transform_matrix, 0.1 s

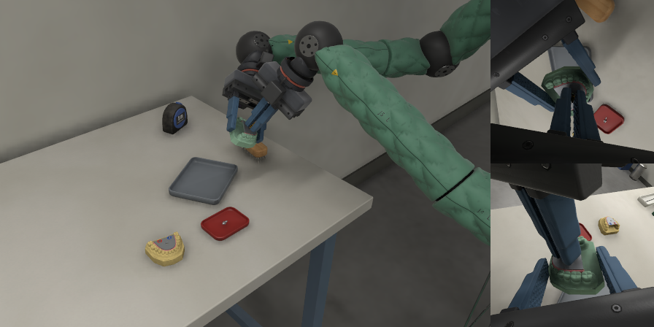R 781 -59 126, -2 85 -52, 79 33 52, 60. L 764 -56 147, 55 -2 -83, -73 47 -49, 6. Camera 676 803 629, 10 -82 -56, -99 -13 2
right matrix: -0.617 0.787 -0.016 0.781 0.400 0.331 0.854 -0.059 0.678 0.521 -0.519 0.126; gripper: 0.060
left matrix: -0.401 -0.733 0.550 0.764 -0.882 0.470 -0.016 -0.056 -0.247 -0.492 -0.835 0.147; gripper: 0.006

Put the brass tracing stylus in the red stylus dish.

right matrix: -0.618 0.786 -0.016 0.781 0.399 0.332 0.855 -0.060 0.677 0.522 -0.519 0.126; gripper: 0.050
left matrix: -0.256 -0.788 0.560 0.763 -0.953 0.302 -0.011 -0.056 -0.160 -0.537 -0.828 0.148; gripper: 0.000
